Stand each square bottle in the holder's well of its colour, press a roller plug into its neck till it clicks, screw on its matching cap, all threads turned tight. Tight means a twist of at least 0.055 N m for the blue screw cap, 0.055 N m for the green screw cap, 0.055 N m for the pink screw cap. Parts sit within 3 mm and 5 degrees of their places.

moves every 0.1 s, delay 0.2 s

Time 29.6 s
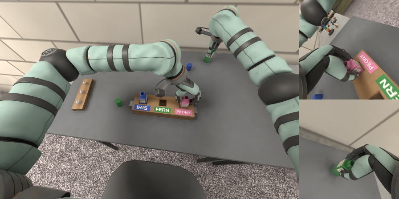C558 R579592379500600500568500574024t513521604i520558605m506558605e584559289 L532590303500600500401500514033t513483604i520437605m506437605e436552310 E508545

hold
hold
hold
R498486496500496500500 L499484498
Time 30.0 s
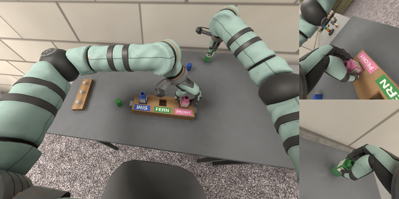C558 R579592379500600500568500574023t513522604i520558605m505557605e584559289 L532590303500600500401500514036t513485604i520437605m506436605e436552310 E508545

R495474492500493500500 L497470499
R485471482500490500500 L485465501
R475474472500488500500e517501492 L472467503
R469479466500487500500 L460476505
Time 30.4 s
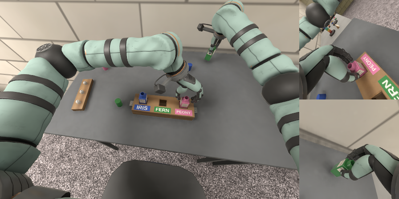C558 R578587377500600500564500577023t513522604i520558605m505557605e586557288 L531584303500600500401500514036t513485604i520437605m506436605e436547310 E508545

R467484464500486501500 L451486507
R466486463499486501500 L448491508500500501500
R466486463499487500500 L448492508
R466486463499487500500 L449492508
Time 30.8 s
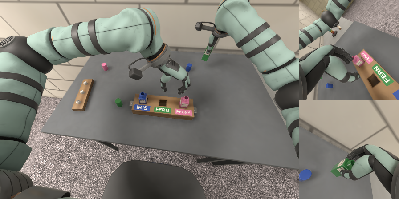C558 R566578365500600501547499588023t513522604i520558605m505557605e594560285 L515574306501600500401501513036t513485604i520437605m506436605e420542307 E508545

R467487462499487500500 L449492508
R467487462499487501500 L448491508
R468487464499487501500 L449492508
R473488469499489500500 L449492508
